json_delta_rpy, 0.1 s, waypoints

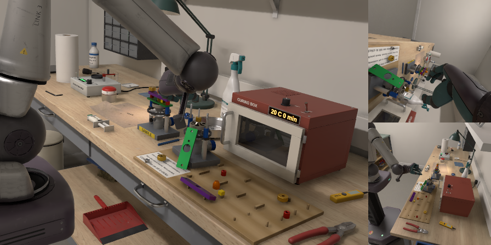R 493 61 210, 80 38 -46, -43 90 0, 38, tips 15 20 124, 24 73 125, 6 74 125, -10 40 66, -21 39 59. Base. Camera -97 -702 456, 58 75 -31, 80 -59 7

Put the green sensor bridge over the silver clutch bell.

{"arm": {"position": {"x": 0.8, "y": 0.5, "z": -51.5}, "rotation": {"roll": 0.0, "pitch": 0.0, "yaw": -0.3}, "grip": 0.39, "thumb": {"thumb_x": 0.1, "thumb_y": -0.1, "thumb_z": 0.0}, "middle": {"middle_x": 0.0, "middle_y": 0.0, "middle_z": -0.1}, "ring": {"ring_x": -0.1, "ring_y": 0.0, "ring_z": 0.1}, "little": {"little_x": 0.4, "little_y": 0.2, "little_z": 0.3}}, "base": {"forward": 0.2, "left": 0.0, "turn_left": 0.0}}
